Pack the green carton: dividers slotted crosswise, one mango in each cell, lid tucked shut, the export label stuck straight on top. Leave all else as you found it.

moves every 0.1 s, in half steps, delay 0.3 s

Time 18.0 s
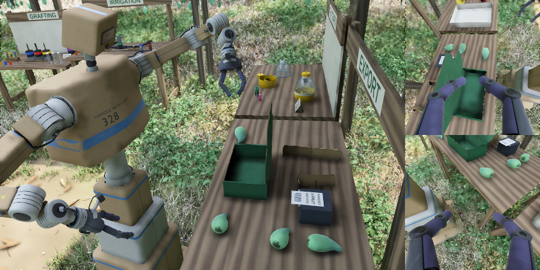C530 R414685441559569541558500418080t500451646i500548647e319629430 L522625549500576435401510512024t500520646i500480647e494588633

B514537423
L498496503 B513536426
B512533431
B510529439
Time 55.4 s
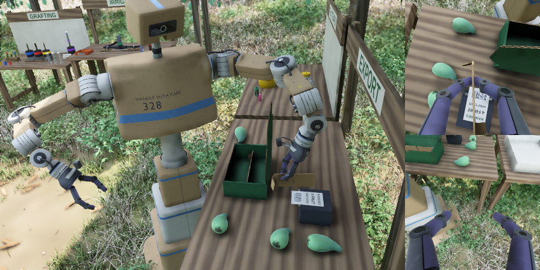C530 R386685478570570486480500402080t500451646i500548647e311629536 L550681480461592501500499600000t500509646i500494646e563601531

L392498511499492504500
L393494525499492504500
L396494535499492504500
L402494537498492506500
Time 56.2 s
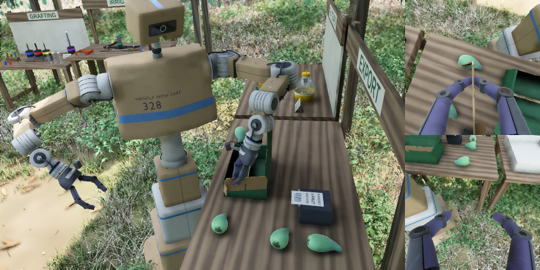C530 R386685478571569486480500402080t500451646i500548647e311629536 L508680483459591496490500600000t500509646i500494646e564606532

L500498503
hold
hold
B500498504
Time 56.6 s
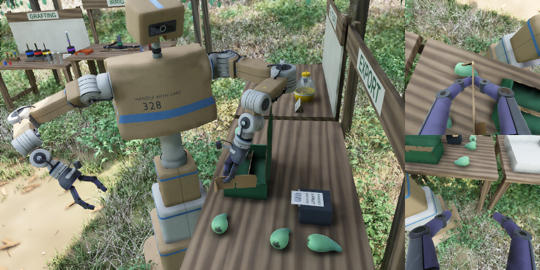C530 R386685478570569486480500402080t500451646i500548647e311629536 L503680484458591495488500599000t500509646i500494646e563607532

B500495511
B500491519
B501487526
B501482534
B502478542
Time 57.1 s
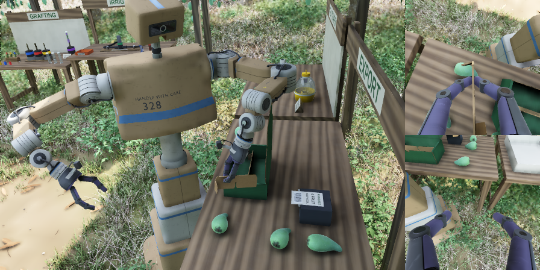C530 R386685476571570487482500402080t500451646i500548647e311629532 L504680485458591494487500599000t500509646i500494646e563607534

B502475549
B502473556
B502470561
B503466569
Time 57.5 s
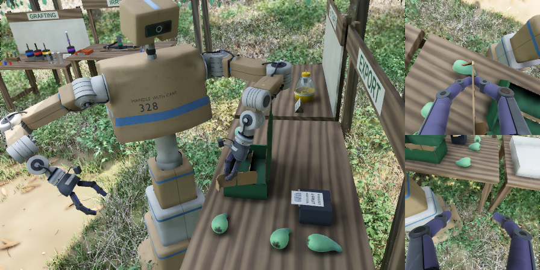C530 R389685468572570495493500400080t500451646i500548647e308629513 L505680489459590490476500597000t500509646i500494646e558607545

B504463573
B504462576
L500498503 B504460581
B505459583
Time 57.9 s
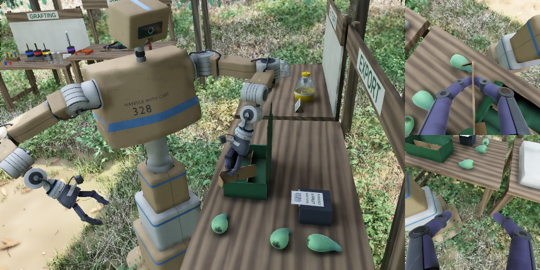C530 R397685454571570508511500401080t500451646i500548647e309629483 L507680496461590483459500591000t500509646i500494646e549607561

B505457587
B505455589
B505455590
B505455589
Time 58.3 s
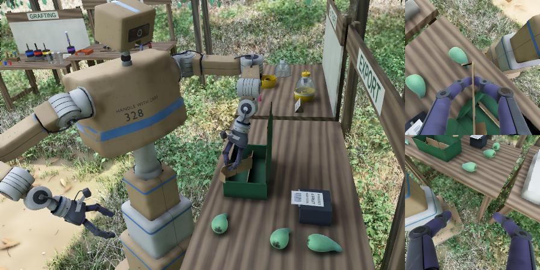C530 R410685439568570524533500406080t500451646i500548647e318629446 L508680505466591474439500579000t500509646i500494646e533607578

B505457587
B505457587
B505458585
B504459581
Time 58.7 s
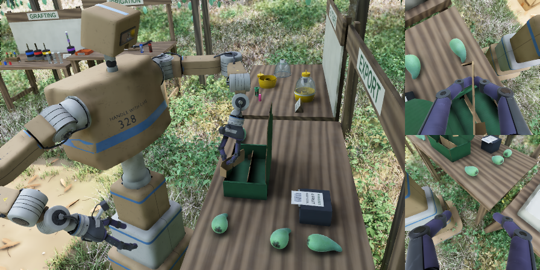C530 R428685426560569540556500417080t500451646i500548647e338629410 L506680514474591467421500562000t500509646i500494646e512607592

B504461579
B504464572
B503466568
B503468564
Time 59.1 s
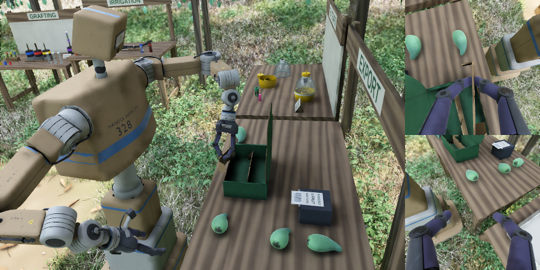C530 R448685419548570553574500433080t500451646i500548647e363629382 L502680523483591461409500541000t500509646i500494646e490607600

B502472556
B502475551
B502479542
B502483535
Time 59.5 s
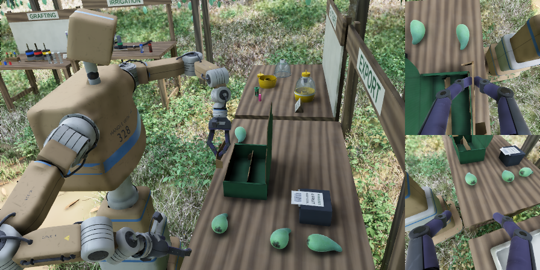C530 R464685416537569562586500449080t500451646i500548647e387629364 L498680529490591459403500523000t500509646i500494646e472607602

B501486528
B500490521
B500494512
hold
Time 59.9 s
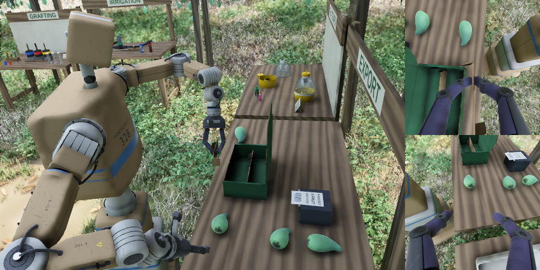C530 R475685417530569566591500459080t500451646i500548647e403629357 L495680533495591458401500511000t500509646i500494646e461607602

hold
L514498508500490500500
L529498515500480500500
L545498521501470498500
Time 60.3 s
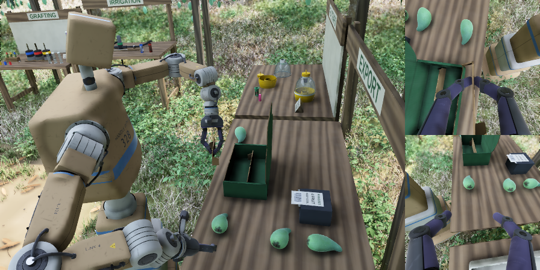C530 R477685417528569566592500462080t500451646i500548647e406629355 L494680533497591458400500508000t500509646i500494646e459607602

L554498525503466500500
L562500529503462500500
L562500529503462500500
L565504531503460500500
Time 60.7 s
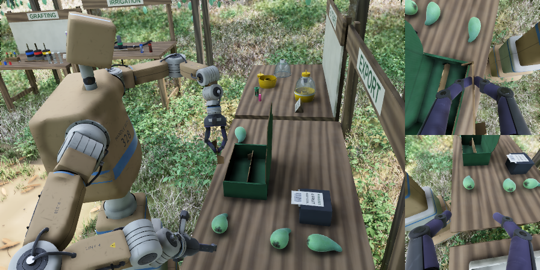C530 R477685417528569566592500462080t500451646i500548647e406629355 L501680536503591458400500493000t500509646i500494646e459608601

L568506531503460500500
L568514531503460500500
L571520533503460500500
L568528534504460501500
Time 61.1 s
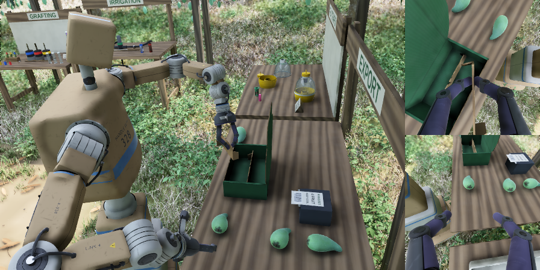C530 R477685417528569566592500462080t500451646i500548647e406629355 L515681542513592462406499466000t500509646i500494646e461608598

L562532529504460501500
L545528518504460501500
L530520511503460500500
L518512507503460500500
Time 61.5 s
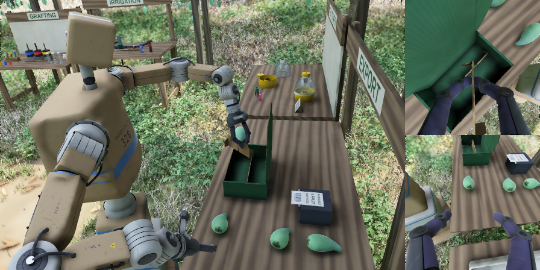C530 R477685417528570566592500462080t500451646i500548647e406629355 L530686549521593469419499441000t500509646i500494646e465611588

L510506503503462500500e503524480
L506506499503462500500e503528480
L502506497502460501500
L502504497500462500500
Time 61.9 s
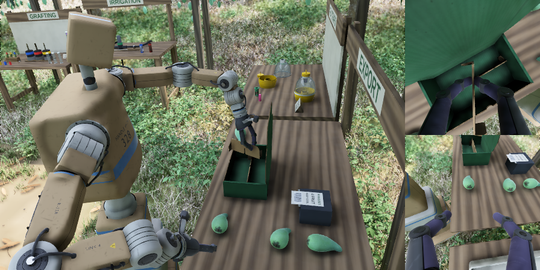C530 R477685417528569566592500462080t500451646i500548647e405629355 L537690551528593477439499421000t500509646i500494646e467614583

L498508499500464500500
L496510502500468500500
L496506502502476501500
L496502502500486500500
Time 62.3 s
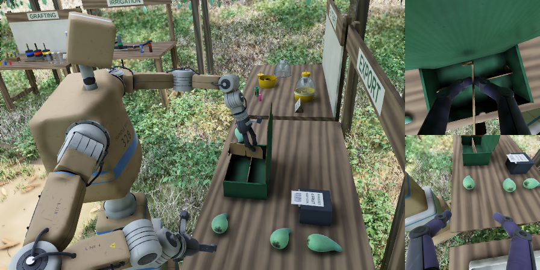C530 R477685417528569566592500462080t500451646i500548647e405629355 L538692551532594486463500407000t500509646i500494646e466622580

hold
L498498503501500498500
hold
hold
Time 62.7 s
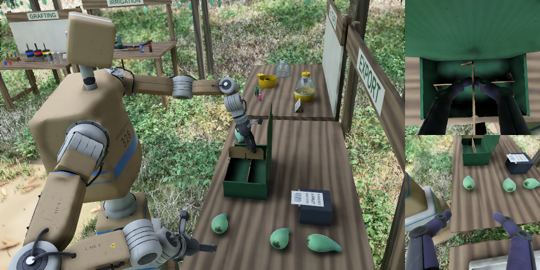C530 R477685417528569566592500462080t500451646i500548647e405629355 L538694550533594491476499403000t500509646i500494646e465627578

hold
hold
L495496503
L493496505
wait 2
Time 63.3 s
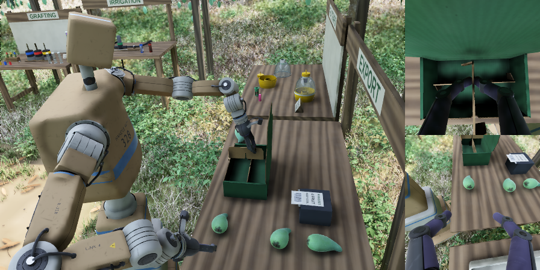C530 R477685417528569566592500462080t500451646i500548647e405629355 L538694551534594492476500403000t500509646i500494646e465627578

hold
L510506497e507496472
L522518495500498503500e511486447
L521532496
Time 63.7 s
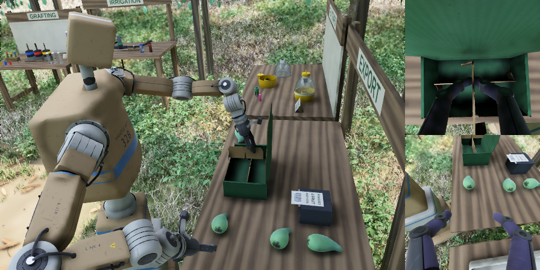C530 R477685417528569566592500462080t500451646i500548647e405629355 L538694551534594492476500403000t500509646i500494646e465627579

L512540497
L504540501e500510472
L498534503e496520486
L496530502e495522491
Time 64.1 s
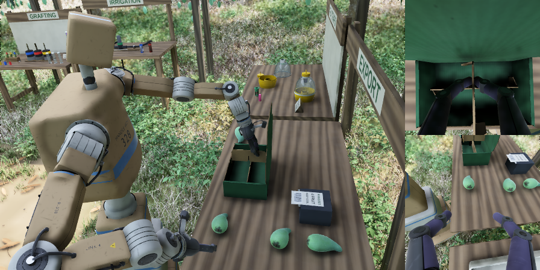C530 R477685417528569566592500462080t500451646i500548647e406629355 L542700550532594492477500403000t500509646i500494646e467625569

L496530502e495520491
L496528502e495518491
L496528502e495516491
L496528502e494516488
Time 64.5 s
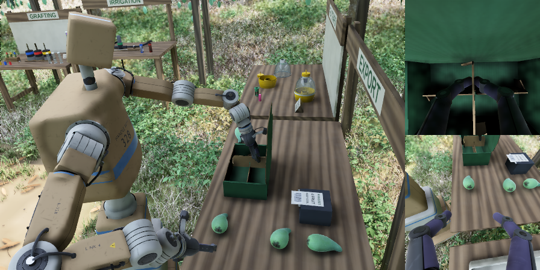C530 R477685417528569566592500462080t500451646i500548647e405629355 L543707550532594492477500403000t500509646i500494646e466629567

L494528501e496514486
L496526502e496512486
L496524502
L494514501
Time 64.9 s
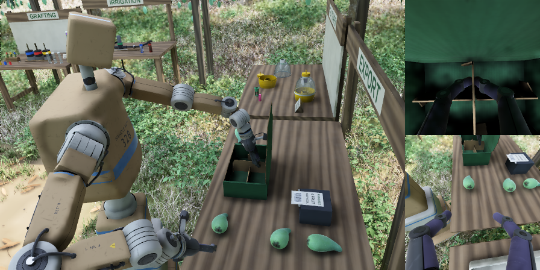C530 R477685417528569566592500462080t500451646i500548647e405629355 L543714550532594492477500403000t500509646i500494646e465632565

hold
hold
hold
hold
